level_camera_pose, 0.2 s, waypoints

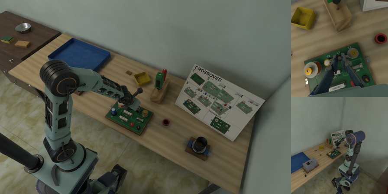R -43 949 626, 22 92 32, 83 0 -56, 15. Base. Camera 1010, 1 80 60, 100 -1 0
R489737407522592532583500444015 B500500500

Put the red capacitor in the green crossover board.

R489739407522592532583500444000
